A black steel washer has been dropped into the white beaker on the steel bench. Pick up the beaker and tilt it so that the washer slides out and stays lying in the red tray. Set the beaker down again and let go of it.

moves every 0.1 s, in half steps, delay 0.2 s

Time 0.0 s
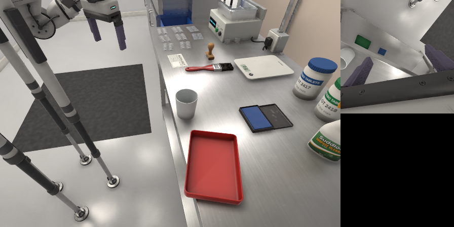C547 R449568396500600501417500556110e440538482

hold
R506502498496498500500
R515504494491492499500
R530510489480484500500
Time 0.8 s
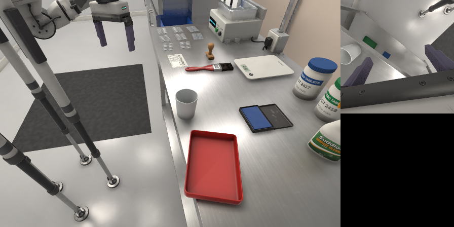C547 R457571393502599483411509544110e440543486

R578526478445458499500
R578528478445458499500
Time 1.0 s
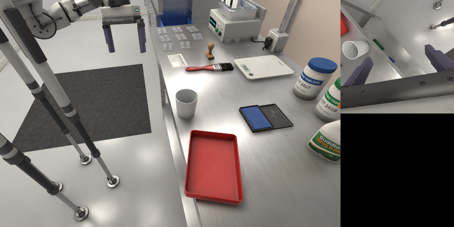C547 R463573391504595470406514532110e440550491

R578530480445456499500
R576530479445456497500e479608526
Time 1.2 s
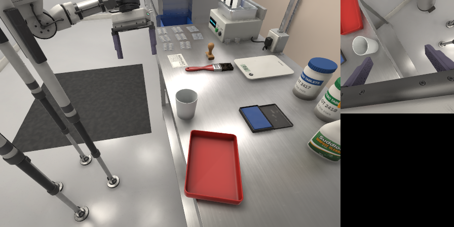C547 R473577388512585449402519509110e438559496

R572530480445458497500
R569532478445460499500
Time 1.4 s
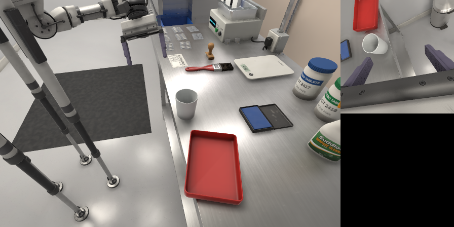C547 R482580386521574436402519490110e436568500

R566536476447460498500
R557534476452464499500
